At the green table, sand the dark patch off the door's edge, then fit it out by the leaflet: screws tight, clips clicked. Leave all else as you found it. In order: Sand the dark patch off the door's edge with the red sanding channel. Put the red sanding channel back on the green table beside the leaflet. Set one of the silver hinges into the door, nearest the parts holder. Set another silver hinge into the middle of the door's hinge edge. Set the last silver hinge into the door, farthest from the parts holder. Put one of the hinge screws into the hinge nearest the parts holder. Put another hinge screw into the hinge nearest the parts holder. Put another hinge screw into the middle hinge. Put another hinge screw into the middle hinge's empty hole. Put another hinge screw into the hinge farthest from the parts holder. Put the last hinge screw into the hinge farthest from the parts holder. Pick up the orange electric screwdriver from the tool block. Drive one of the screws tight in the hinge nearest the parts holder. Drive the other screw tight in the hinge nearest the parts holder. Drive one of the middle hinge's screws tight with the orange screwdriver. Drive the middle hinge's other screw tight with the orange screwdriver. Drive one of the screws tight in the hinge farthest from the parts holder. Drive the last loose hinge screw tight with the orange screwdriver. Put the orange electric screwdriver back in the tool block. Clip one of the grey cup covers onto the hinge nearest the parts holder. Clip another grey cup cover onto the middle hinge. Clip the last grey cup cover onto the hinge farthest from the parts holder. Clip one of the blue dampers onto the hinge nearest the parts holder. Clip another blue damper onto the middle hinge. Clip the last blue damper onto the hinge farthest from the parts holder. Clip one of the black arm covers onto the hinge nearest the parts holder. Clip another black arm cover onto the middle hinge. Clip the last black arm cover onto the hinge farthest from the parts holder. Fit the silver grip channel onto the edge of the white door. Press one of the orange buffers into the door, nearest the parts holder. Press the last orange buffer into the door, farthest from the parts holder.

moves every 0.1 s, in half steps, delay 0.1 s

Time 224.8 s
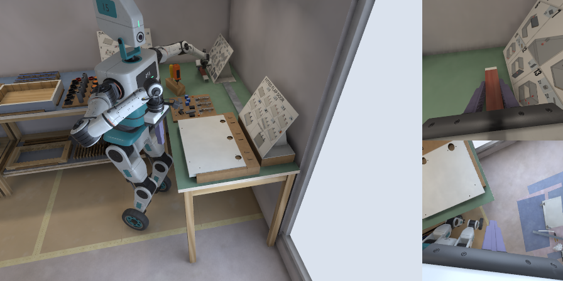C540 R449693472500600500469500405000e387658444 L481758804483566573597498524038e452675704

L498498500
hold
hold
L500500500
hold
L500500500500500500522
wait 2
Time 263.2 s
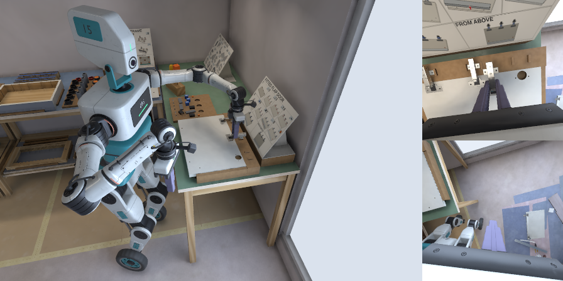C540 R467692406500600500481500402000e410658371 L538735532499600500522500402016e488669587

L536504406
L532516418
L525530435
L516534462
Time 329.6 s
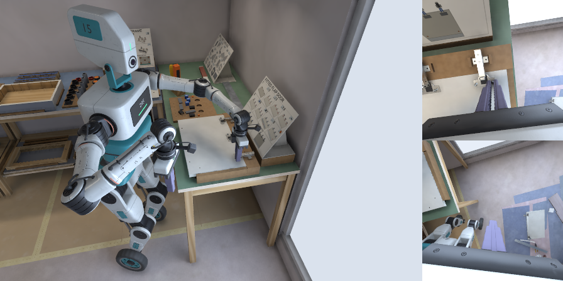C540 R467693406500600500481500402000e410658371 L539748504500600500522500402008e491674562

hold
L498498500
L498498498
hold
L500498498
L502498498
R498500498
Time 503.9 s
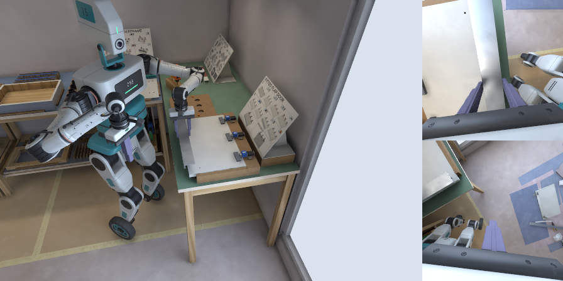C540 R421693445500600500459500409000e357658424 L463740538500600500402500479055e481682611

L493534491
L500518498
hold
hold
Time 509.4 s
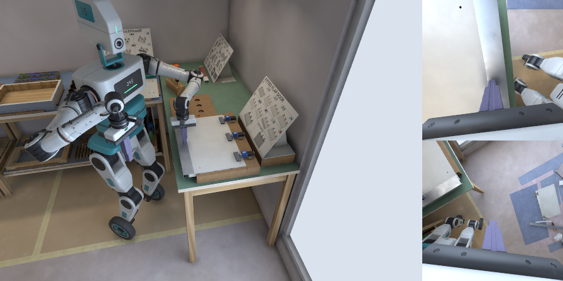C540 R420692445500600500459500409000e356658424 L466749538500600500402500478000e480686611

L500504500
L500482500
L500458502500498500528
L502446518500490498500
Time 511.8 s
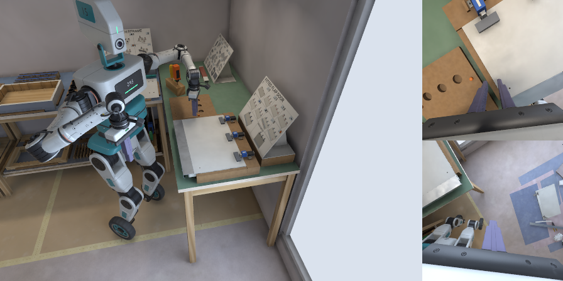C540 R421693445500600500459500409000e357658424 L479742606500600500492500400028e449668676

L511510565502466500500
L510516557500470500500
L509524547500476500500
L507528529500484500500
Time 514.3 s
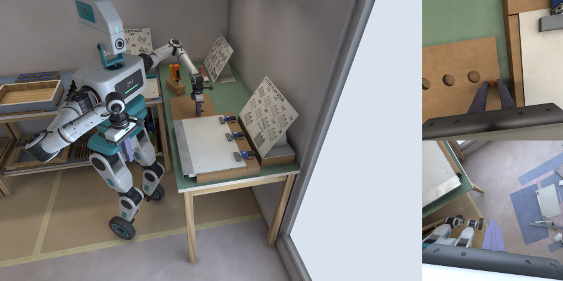C540 R421693445500600500459500409000e357658424 L482759622500600500522500402028e442665680

hold
hold
hold
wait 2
L500480500
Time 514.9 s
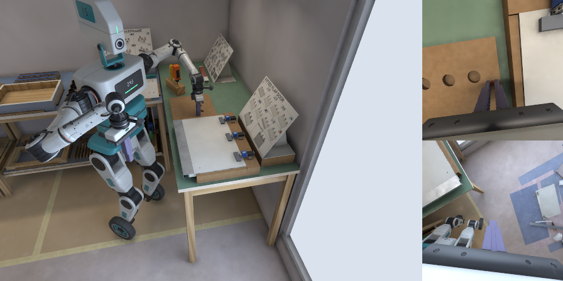C540 R421693445500600500459500409000e357658424 L482759622500600500522500402012e442665680

L498458496
L492440485
L485434469
L472444445
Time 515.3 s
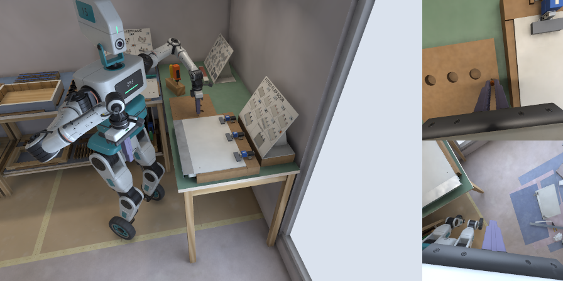C540 R421693445500600500459500409000e357658424 L481748620500600500522500403012e441663681

L464458423
L461470414
L458478412e567534451
L459488420e565526447
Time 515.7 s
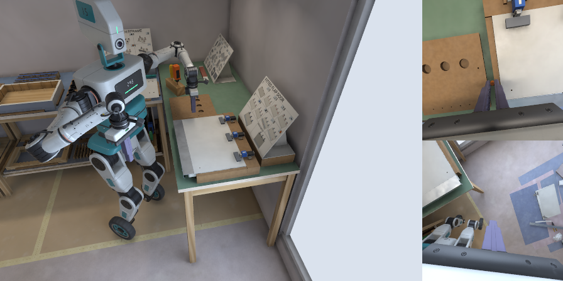C540 R421693445500600500459500409000e357658424 L473740603500600500522500402012e453670673

L467498433e555524448
L479512458e532524464
L490522479
L495516492
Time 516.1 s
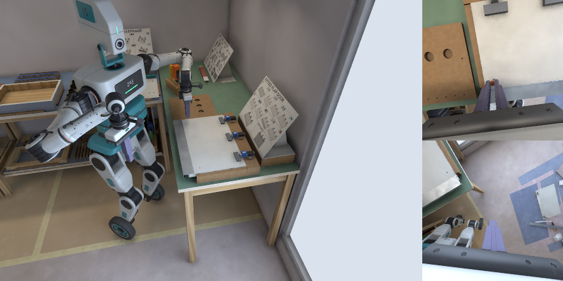C540 R421693445500600500459500409000e357658424 L467740590500600500522500402012e461675665

hold
hold
hold
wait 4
L500510502
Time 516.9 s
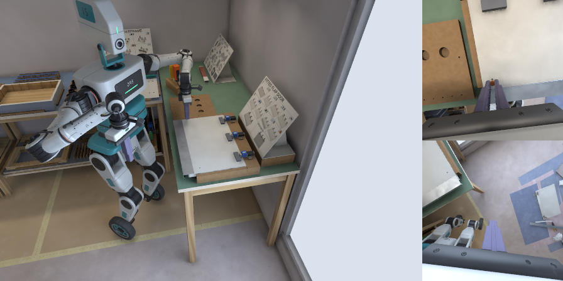C540 R421693445500600500459500409000e357658424 L466741590500600500522500402012e461675665

L500520502
L500522500
L500520500
L500520500
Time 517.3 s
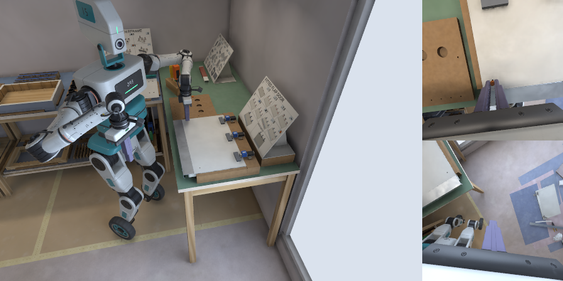C540 R421693445500600500459500409000e357658424 L466745590500600500522500402012e460676665

L500518500
L500510500
hold
hold
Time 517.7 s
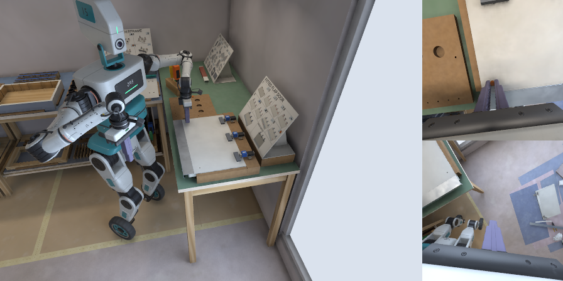C540 R421693445500600500459500409000e357658424 L466748590500600500522500402012e460677665

L500508500
L500516500
L500522500
L498528500
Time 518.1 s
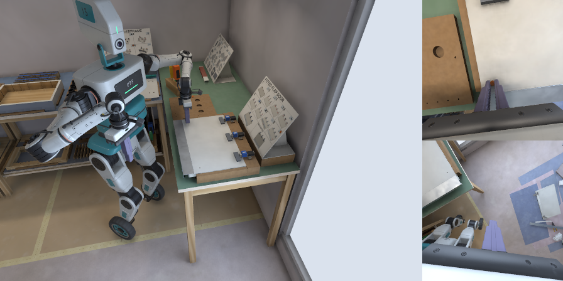C540 R420692445500600500459500409000e357658424 L466749590500600500522500402012e460677665

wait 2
L498524500
hold
L498522500
L498512500
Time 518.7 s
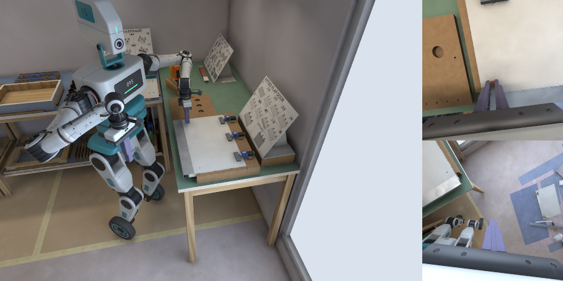C540 R420693445500600500459500409000e356658424 L466750590501600500522500402012e460678665

L498502500
hold
L498500500500500500514
hold
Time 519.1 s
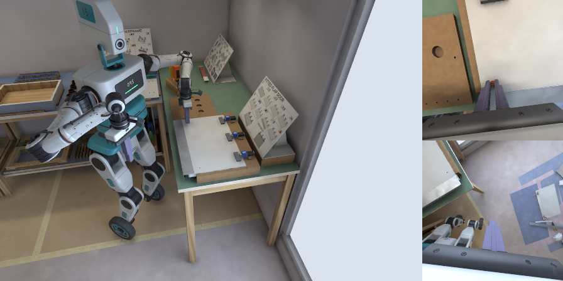C540 R421693445500600500459500409000e357658424 L466750590500600500522500402012e460678665

hold
hold
hold
hold
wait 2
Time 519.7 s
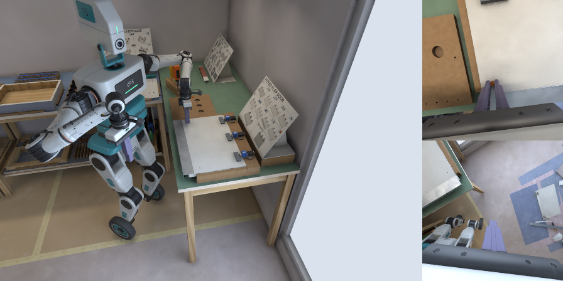C540 R421692445500600500459500409000e357658424 L466750590500600500522500402013e460678665

hold
L502500500
hold
hold
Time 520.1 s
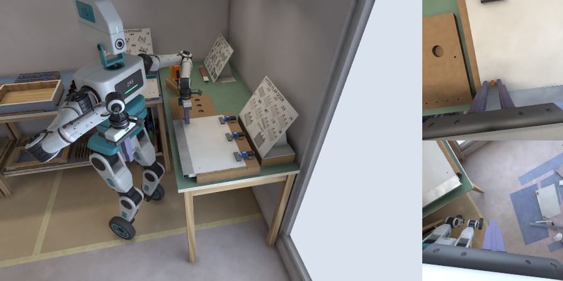C540 R421693445500600500459500409000e357658424 L466750590500600500522500402026e460678665

hold
hold
L500480500
L500460504
L503448524
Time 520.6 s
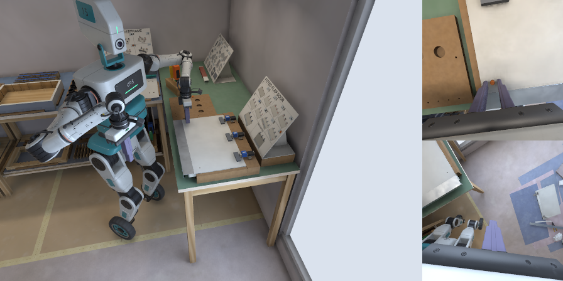C540 R421693445500600500459500409000e357658424 L466745591500600500522500402026e460676666

L507448546
L510466571
L512488591
L511498599
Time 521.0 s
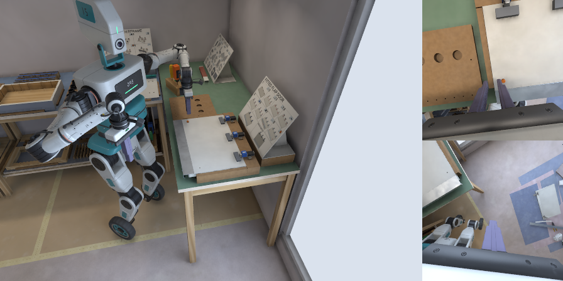C540 R421693445500600500459500409000e357658424 L469737608500600500522500402026e446666678

L509500602
L505502600e405450534
L503504600e406458526
L499504601
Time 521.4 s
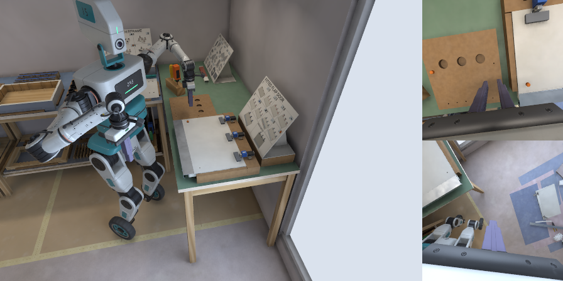C540 R421693445500600500459500409000e357658424 L470738628500600499522499403026e425654686

L497506601
L496508599
L499510601
L497512601
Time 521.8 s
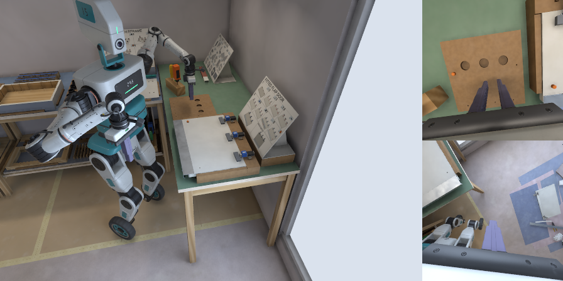C540 R421693445500600500459500409000e357658424 L469740650500600499522499403026e409646687

L496514599e462494498
L498516599
L500518597
L497522585
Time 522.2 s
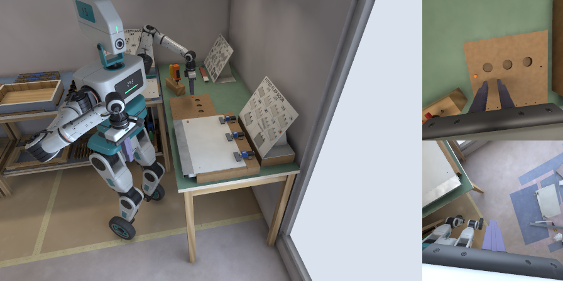C540 R421693445500600500459500409000e357658424 L469743673500600499522499403026e402645687

L499528566
L500530540
L500528516
L500518504
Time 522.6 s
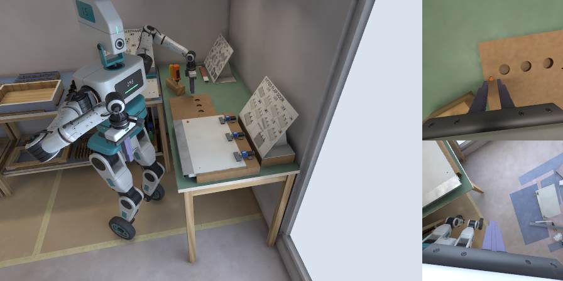C540 R421693445500600500459500409000e356658424 L469750682500600499522499402026e403646687

hold
hold
hold
hold
L498518500
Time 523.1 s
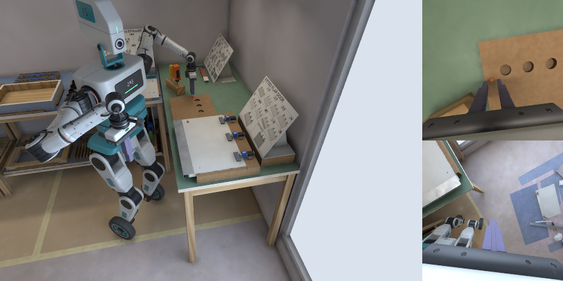C540 R421693445500600500459500409000e357658424 L469750682500600500522500402026e403646687

L498536502e512514503
L498540502e514514502
L498532502e514512502
L498518502
